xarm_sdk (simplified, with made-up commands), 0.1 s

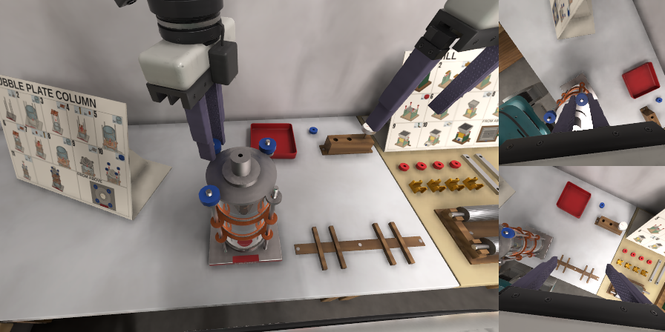R 403 -280 318, 13 4 -99, 26 -96 0, 120. L 397 38 274, 0 1 -100, 92 -40 -1, 29. Base. Head -4 51. Camera 146 -5 523, 63 -4 -78, -7 -100 0
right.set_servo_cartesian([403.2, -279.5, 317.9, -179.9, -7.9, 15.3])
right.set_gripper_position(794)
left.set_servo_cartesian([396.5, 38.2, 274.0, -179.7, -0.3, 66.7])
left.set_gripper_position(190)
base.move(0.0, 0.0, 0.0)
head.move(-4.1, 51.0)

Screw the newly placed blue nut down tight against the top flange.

right.set_servo_cartesian([403.5, -279.8, 317.9, -179.9, -7.9, 15.3])
left.set_servo_cartesian([397.5, 38.2, 273.0, -180.0, 0.1, 37.7])
left.set_gripper_position(99)
